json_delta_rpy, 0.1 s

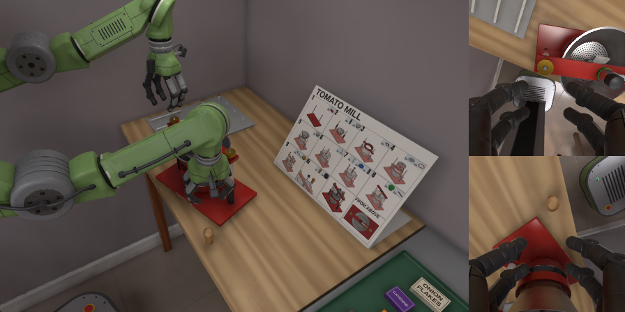R 475 -307 169, 12 19 -98, -84 54 0, 45, tips 19 -31 146, 18 31 146, -18 31 147, -18 -31 147. L 560 -53 290, -7 -1 -100, 14 -99 0, 44, tips 18 30 147, 18 -30 146, -18 -30 146, -18 30 146. Base. Camera 92 -759 794, 55 52 -65, 68 -73 0

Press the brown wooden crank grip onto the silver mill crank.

{"right": {"position": {"x": -3.3, "y": 0.6, "z": -9.6}, "rotation": {"roll": -0.4, "pitch": 0.1, "yaw": 4.1}}, "left": {"position": {"x": -1.2, "y": 7.7, "z": 0.5}, "rotation": {"roll": 0.0, "pitch": 0.3, "yaw": 4.1}}}
